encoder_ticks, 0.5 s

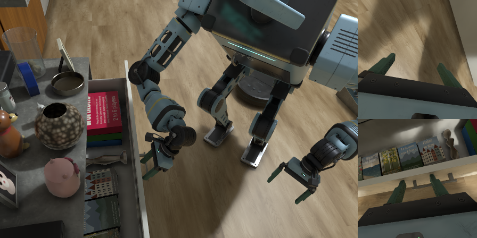R joints 91 20 -75 92 11 -101 109, 605 -158 326, 43 -43 -79, -71 -71 0, 62. L joints 8 39 2 134 35 -64 26, 369 298 316, 35 -24 -91, 0 -97 25, 110. Torso joints 27. Camera 1078 227 1214, -61 -34 -71, -56 83 8
3078,2281,1190,3100,2175,896,3293,62,2143,2493,2070,3575,2447,1319,2346,110,27

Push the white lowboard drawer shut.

3127,2333,1224,2983,2216,1031,3205,62,2143,2494,2070,3575,2447,1318,2347,110,27
